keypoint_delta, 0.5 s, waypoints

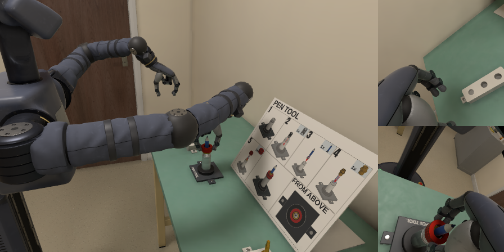R 65 455 792, -1 100 0, -100 -1 7, 33, tips 16 21 124, 24 70 125, 6 69 125, -10 43 56, -22 42 51. L -95 348 1066, 0 100 0, -95 0 -30, 50, tips 15 -14 124, 24 -79 126, 6 -79 125, -10 -40 66, -21 -39 59. Base. Camera 564, 0 43 90, 100 -1 0

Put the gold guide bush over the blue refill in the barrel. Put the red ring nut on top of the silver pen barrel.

R500510501486501501515501498t500512497i499494498m500495499r500500500l500500500 L500500500t500500499i500500500m500500501r500500499l500500500 B500500500
